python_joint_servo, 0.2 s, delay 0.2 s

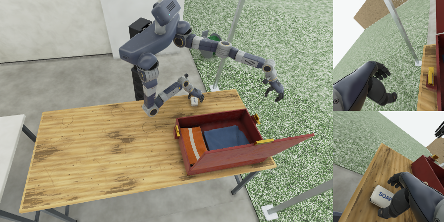R joints 26 8 -90 106 -10 -73 38, 304 100 53, -4 7 -100, 87 50 0, 78, tips 15 1 125, 21 93 125, 4 93 125, -13 93 122, -28 95 107. L joints 3 91 -80 3 83 -54 -4, 796 201 264, 1 0 -100, -100 6 -1, 52, tips 15 -14 124, 21 -80 125, 4 -81 126, -12 -80 122, -28 -83 109. Torso joints 613. Base. Camera 624 -936 1262, -29 53 -80, 85 52 3
right.servo_j([0.456, 0.136, -1.573, 1.854, -0.182, -1.279, 0.666])
right.gripper.move(0.078)
right.move_thumb(0.015, 0.001, 0.125)
right.move_index(0.021, 0.093, 0.125)
right.move_middle(0.004, 0.093, 0.125)
right.move_ring(-0.013, 0.093, 0.122)
right.move_little(-0.028, 0.095, 0.107)
left.servo_j([0.050, 1.597, -1.400, 0.058, 1.441, -0.951, -0.063])
left.gripper.move(0.052)
left.move_thumb(0.015, -0.014, 0.124)
left.move_index(0.021, -0.080, 0.125)
left.move_middle(0.004, -0.081, 0.126)
left.move_ring(-0.012, -0.080, 0.122)
left.move_little(-0.028, -0.083, 0.109)
torso.move(0.613)
base.move(0.000, 0.000, 0.000)

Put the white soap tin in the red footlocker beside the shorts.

right.servo_j([0.622, 0.172, -1.775, 1.795, -0.179, -1.200, 0.725])
right.gripper.move(0.077)
right.move_index(0.021, 0.092, 0.125)
right.move_little(-0.028, 0.095, 0.108)
left.move_thumb(0.015, -0.013, 0.124)
left.move_middle(0.004, -0.081, 0.125)
left.move_ring(-0.012, -0.081, 0.122)
